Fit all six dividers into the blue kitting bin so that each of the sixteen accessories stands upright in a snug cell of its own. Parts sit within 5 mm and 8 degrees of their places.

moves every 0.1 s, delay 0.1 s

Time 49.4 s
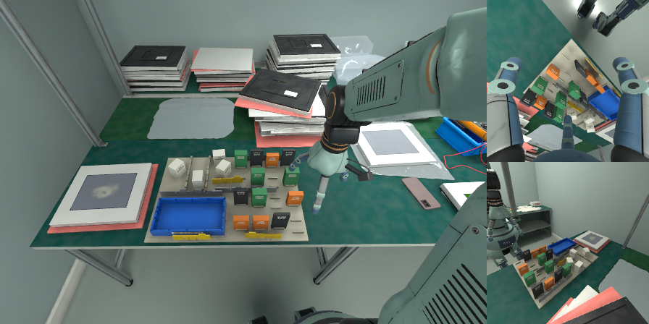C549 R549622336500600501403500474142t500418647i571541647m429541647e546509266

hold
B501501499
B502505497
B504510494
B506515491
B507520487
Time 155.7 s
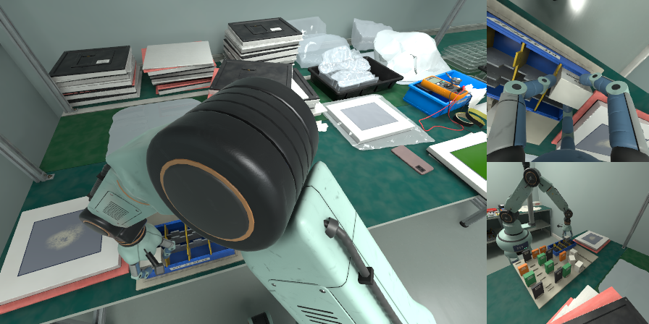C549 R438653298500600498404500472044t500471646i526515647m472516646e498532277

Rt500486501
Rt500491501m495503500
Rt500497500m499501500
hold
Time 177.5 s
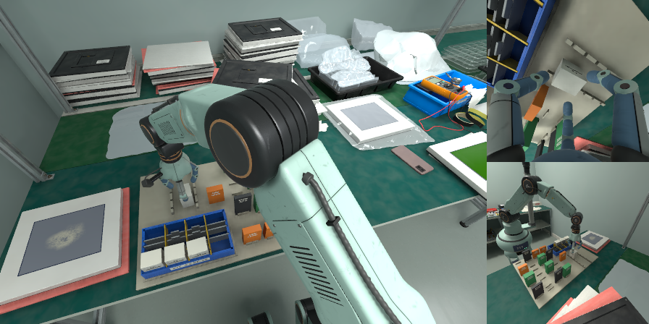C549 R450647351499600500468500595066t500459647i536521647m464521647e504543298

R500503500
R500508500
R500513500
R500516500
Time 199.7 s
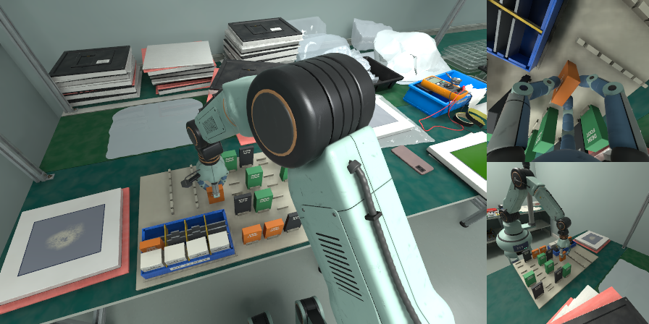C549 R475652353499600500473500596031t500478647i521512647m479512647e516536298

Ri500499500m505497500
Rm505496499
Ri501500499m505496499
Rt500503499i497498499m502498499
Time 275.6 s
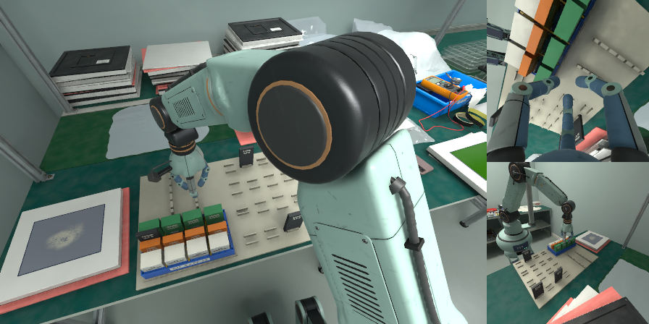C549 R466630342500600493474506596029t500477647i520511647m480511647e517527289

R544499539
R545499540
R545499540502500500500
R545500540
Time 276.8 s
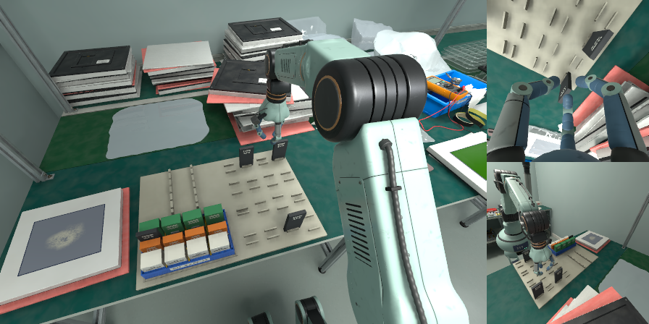C549 R525628393499600499473501596029t500477647i520511647m480511647e538542312

R520516519
R511517511501500500500
R505515504
R501509500
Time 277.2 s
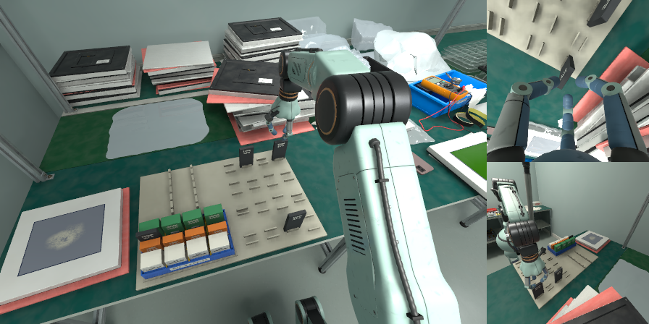C549 R535634402499600500473500596029t500477647i520511647m480511647e541550318

R500503500
hold
R500500500
Rt500496500i504502500m496502500
R500504500
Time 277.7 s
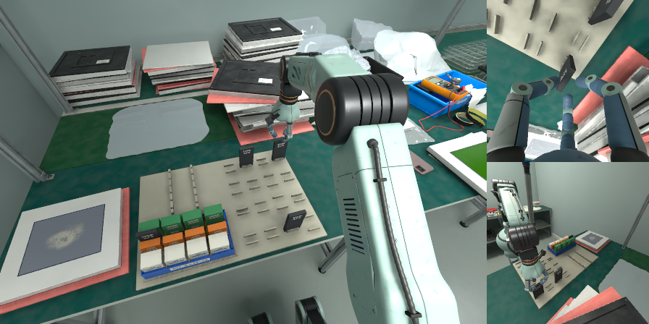C549 R535636402499600500473500596029t500477647i520511647m480511647e542550319

R500508500i503502500
R500513500
R500516500
R500515499
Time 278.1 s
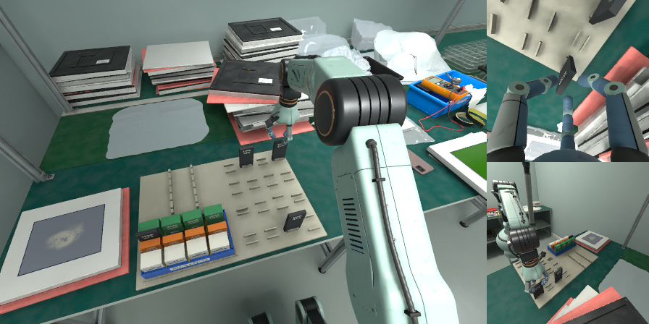C549 R535639402499600500473499596037t500473647i523513647m477513647e541551319

R500512499
R500506500
hold
hold
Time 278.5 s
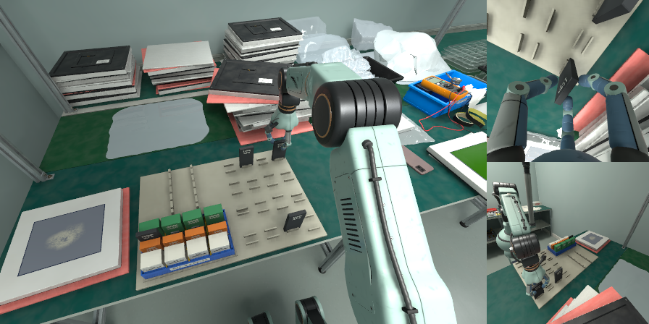C549 R535645402499600500473500596037t500473647i523513647m477513647e541553320

hold
Rt500506500i495497500m505497500
hold
Rt500506500i495497500m505497500
Rt500506500i495497500m505497500
Rt500505500i495497500m505497500
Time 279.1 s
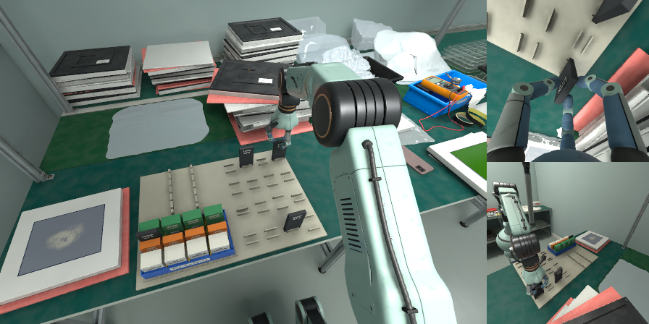C549 R535644402499600500473500596027t500479647i519511647m481511647e541553320

Rt500506500i495497500m505497500
Rt500506500i495497500m505497500
Rt500500499i495497499m501499499
Rt500503498i497498498m503498498
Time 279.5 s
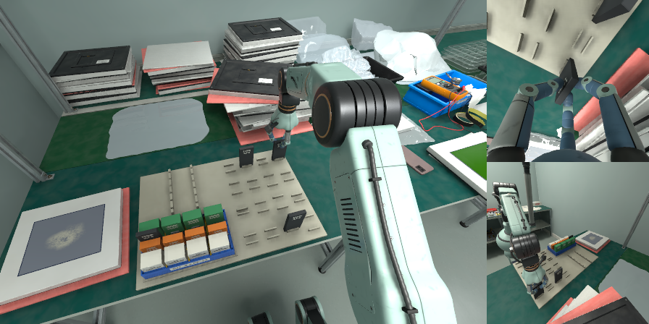C549 R535644402499600500473500596016t500484648i514509647m486509648e541553320

Rt500507497i494495496m507495496
Rt500510496i493495496m509494496
Ri494495496m507494496
R500497500499500500500t500508497i495494497m504494498
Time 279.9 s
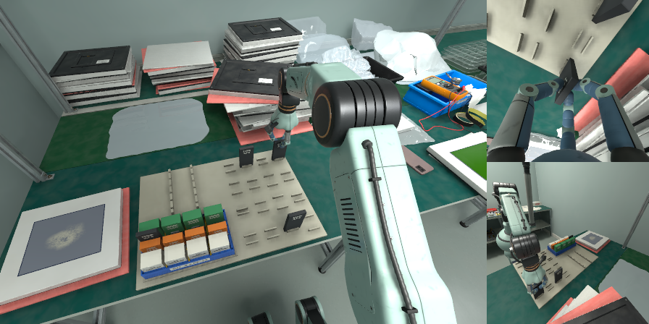C549 R535645402499600500473500596011t500485647i511508646m490508646e541553320

R500491501497500499500i497494498m502494498
R500483501496500499500i498494498
R499475500497500499500
R496473496
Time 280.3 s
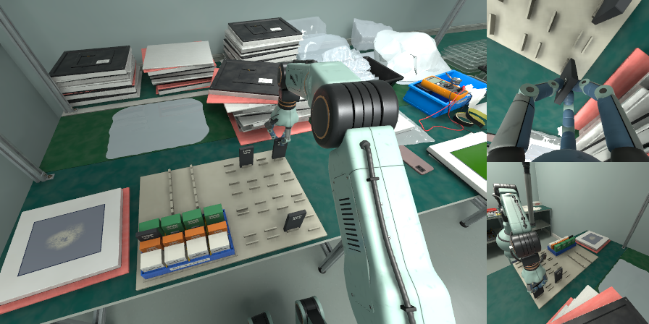C549 R535641402500600497473503596010t500485647i509507646m490507646e541554321

R490478490
R483484483
R474488475t500509495i499494498m501494498
R467489467
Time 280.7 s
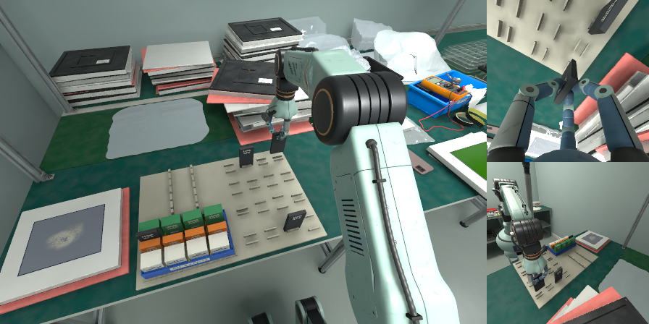C549 R531631398501600496473504596010t500484647i509507646m490507646e539548317

R461488462
R459487459499500500500
R459487458
R458486458i500494499m500494499
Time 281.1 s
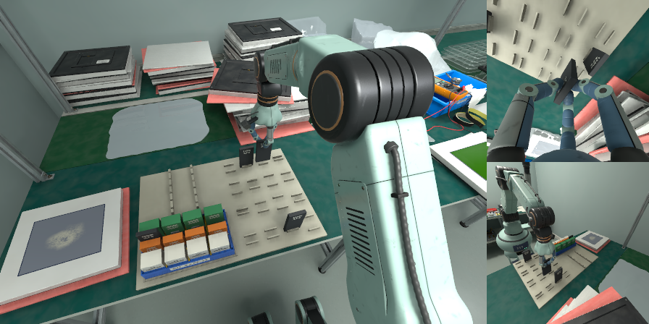C549 R515626382501600496473504596010t500484647i510507645m490507646e533535305

R458486459
R459487459
R459487459
R458487458
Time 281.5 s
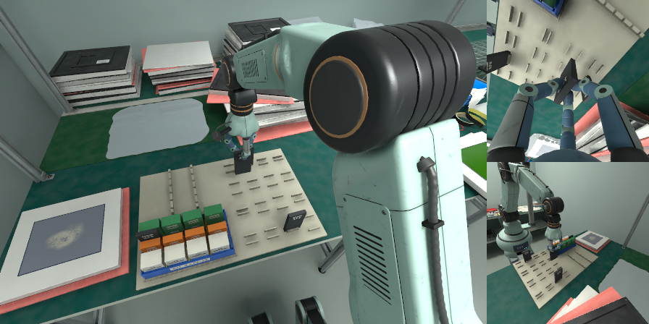C549 R496621364501600496473504596010t500484647i510506646m490506646e529526293

R458487459
R457487458
R458487458
R459487459
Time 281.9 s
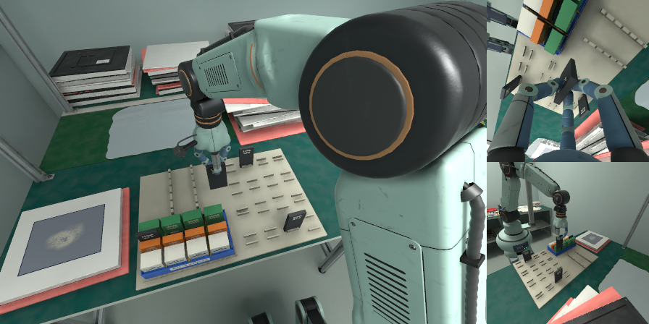C549 R478615345500600496473504596010t500484647i510506646m490506646e525521283

R458487458
R460488461
R465490466
R471496471
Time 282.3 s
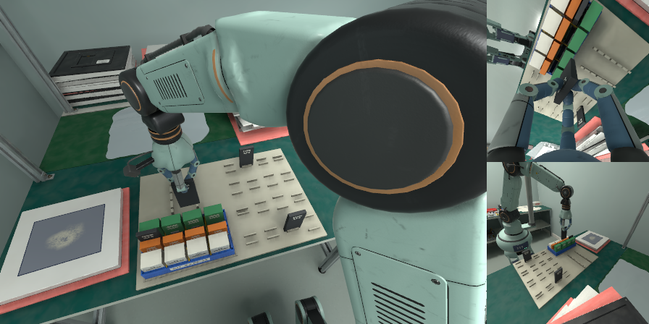C549 R460610328500600496473504596010t500484647i510506646m490506646e521519277

R477506477
R484513484
R492515493
R498512498
